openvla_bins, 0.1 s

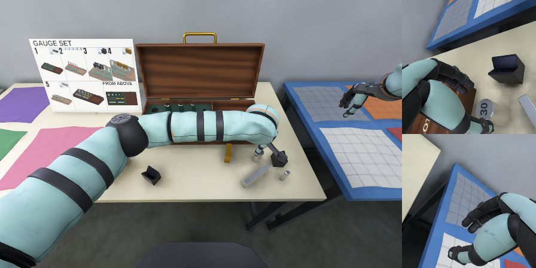R 450 -78 496, 0 63 78, 34 -73 59, 32, tips 13 17 105, 18 62 105, 4 62 105. L 205 45 528, 0 64 77, -70 55 -45, 50, tips 12 -8 105, 18 -71 106, 3 -71 105. Base. Head 0 43. Camera 517, 0 -63 -77

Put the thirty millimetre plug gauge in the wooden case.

128 128 128 128 128 128 102 128 128 128 128 128 128 128 128 128 128 129 129 128 128 128 160 128 128 128 128 128 128 128 128 128 128 128 128 128 128
